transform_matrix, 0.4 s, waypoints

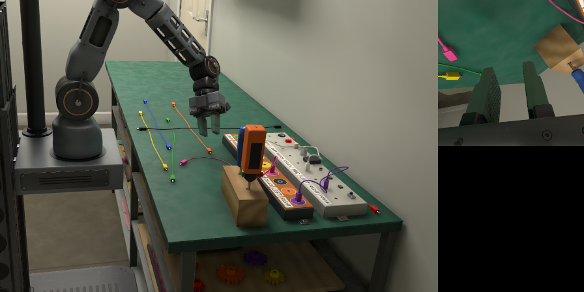R 425 -95 107, -2 -59 -81, 78 -52 35, 28. Base. Camera 41 -1372 576, 29 89 -36, 96 -28 8
matrix: 0.629 0.777 -0.024 0.425 0.621 -0.520 -0.587 -0.095 -0.469 0.354 -0.809 0.107; gripper: 0.028
base: 0.000 0.000 0.000

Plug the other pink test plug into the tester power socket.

matrix: 0.243 0.970 -0.024 0.387 0.592 -0.168 -0.789 -0.050 -0.769 0.178 -0.615 0.092
